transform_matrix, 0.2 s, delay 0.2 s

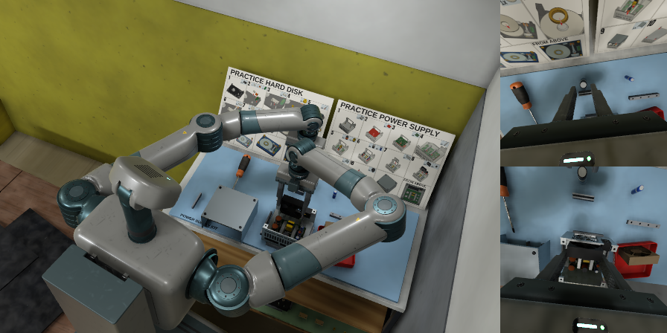R 543 -191 118, -8 -1 -100, 13 -99 0, 77. L 717 -139 105, 0 0 -100, 14 -99 0, 36. Base. Camera -365 -507 1496, 55 29 -78, 51 -86 4
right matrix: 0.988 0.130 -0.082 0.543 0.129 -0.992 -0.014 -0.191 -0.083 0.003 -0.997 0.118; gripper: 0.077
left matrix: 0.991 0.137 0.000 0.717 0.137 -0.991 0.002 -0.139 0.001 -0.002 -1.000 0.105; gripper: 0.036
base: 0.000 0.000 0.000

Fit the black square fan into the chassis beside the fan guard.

right matrix: 0.988 0.129 -0.081 0.543 0.128 -0.992 -0.014 -0.191 -0.083 0.004 -0.997 0.106; gripper: 0.069
left matrix: 0.991 0.137 0.000 0.717 0.137 -0.991 0.002 -0.140 0.000 -0.002 -1.000 0.105
